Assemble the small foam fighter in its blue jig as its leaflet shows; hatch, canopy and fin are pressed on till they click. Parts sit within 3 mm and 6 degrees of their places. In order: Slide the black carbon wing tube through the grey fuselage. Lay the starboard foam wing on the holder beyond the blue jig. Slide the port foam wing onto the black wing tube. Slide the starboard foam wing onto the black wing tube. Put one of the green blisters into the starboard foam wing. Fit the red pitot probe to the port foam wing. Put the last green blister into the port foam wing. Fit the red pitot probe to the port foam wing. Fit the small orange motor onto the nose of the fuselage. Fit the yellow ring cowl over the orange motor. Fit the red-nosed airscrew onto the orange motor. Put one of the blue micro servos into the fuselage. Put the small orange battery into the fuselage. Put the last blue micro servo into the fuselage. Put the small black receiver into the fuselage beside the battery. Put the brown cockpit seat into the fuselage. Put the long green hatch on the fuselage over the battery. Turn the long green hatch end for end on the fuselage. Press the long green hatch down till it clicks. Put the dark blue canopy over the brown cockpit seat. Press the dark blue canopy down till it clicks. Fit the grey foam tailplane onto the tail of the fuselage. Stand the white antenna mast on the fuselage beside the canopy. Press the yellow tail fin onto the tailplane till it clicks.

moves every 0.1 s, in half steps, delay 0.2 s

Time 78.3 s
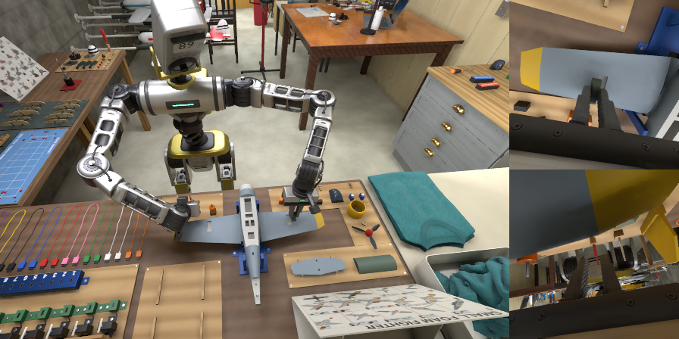C546 R430700392492564576401500490020e373640378 L529692371487599493401486490012e555621442

hold
hold
hold
L499504502
L501506503501500498500
L502506504
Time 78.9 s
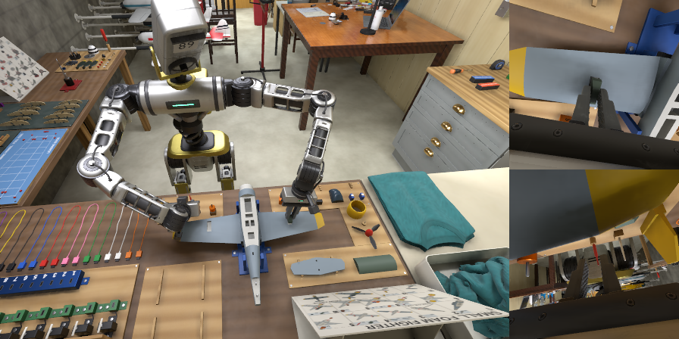C546 R430700392492564576401500490020e373640378 L527693371483598490402482490012e556622444

L502502504501500498500
L501502503505500491500
L500502500510500483500
R500500500 L497504498513500478500e488490461
L498504499512500479500
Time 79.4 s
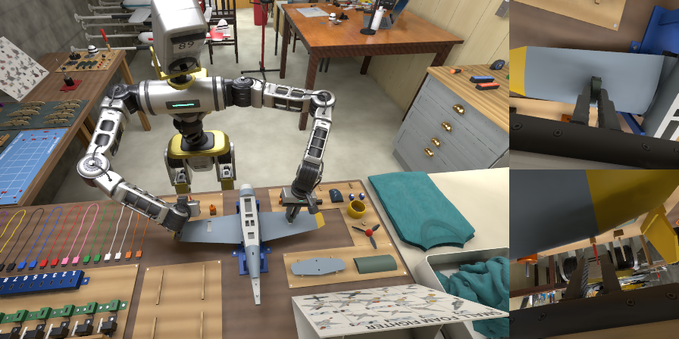C546 R430700392492564576401500490020e373640378 L527695372488599493401487490012e555622441

L498504499507500488500
L498506499
L500506500
L500506500
hold
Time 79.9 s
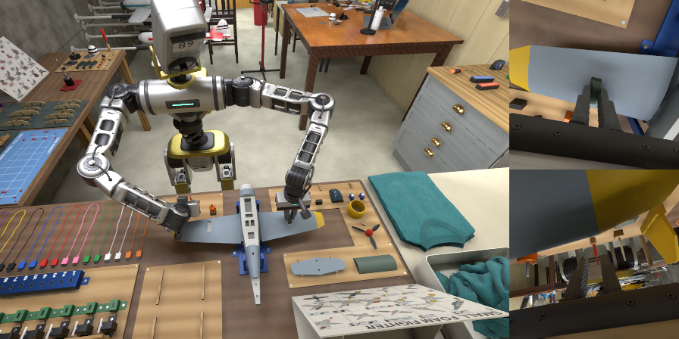C546 R430700392492564576401500490020e373640378 L527696371499600500401499489012e553621436

L498502499
L498500499
hold
hold
R496512514 L500500500500500500511
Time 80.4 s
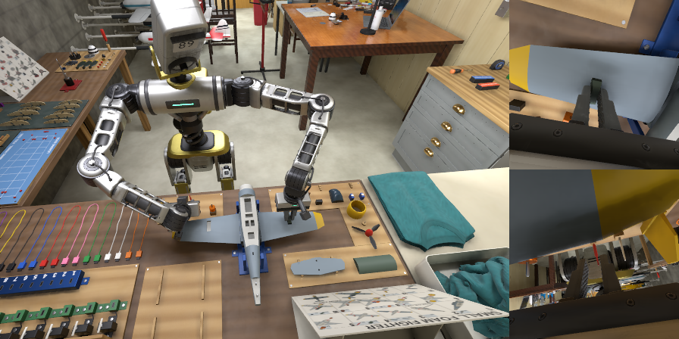C546 R430700392492564576401500489020e373640378 L527696371499600500401499489012e553621435

R493522528
R493526533
R494526531 L500498500
R496526530 L500486500
R497524529500500500495 L500474500
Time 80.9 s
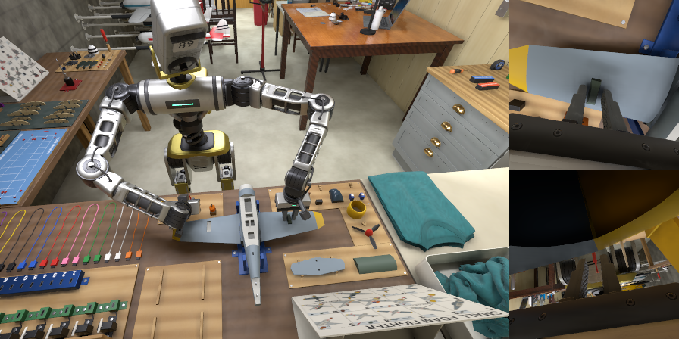C546 R429705398492564576401500490020e371643378 L527696371499600500401499489023e553621435

R498514515 L500470500
R499504506501500498496 L500472500
R500500500 L500484500
R500500500500500500497
L500500500
